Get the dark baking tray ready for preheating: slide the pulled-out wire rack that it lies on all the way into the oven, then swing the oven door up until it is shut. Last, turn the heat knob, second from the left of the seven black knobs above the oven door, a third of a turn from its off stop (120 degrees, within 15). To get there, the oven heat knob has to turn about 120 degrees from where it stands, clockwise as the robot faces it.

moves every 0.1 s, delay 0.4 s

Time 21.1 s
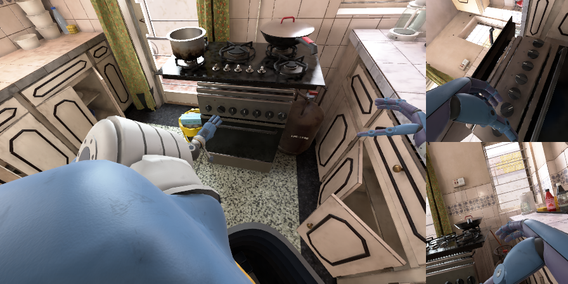C549 R622606359441537572563465570117t515473639i523611642m506611642r489611637e655591184 L492673425521557579445574461063t515497643i523420642m506420642r490419637e371636302

hold
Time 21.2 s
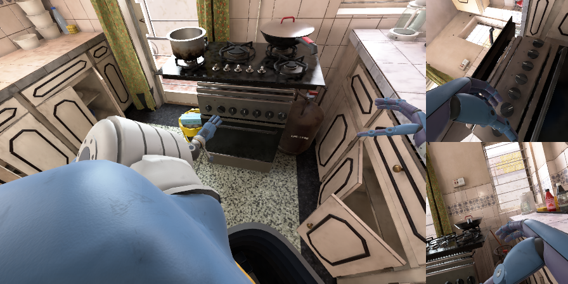C549 R622606359441537572563465570117t515473639i523611642m506611642r489611637e655591184 L492673425521557579445574461063t515497643i523420642m506420642r490419637e371636302

done
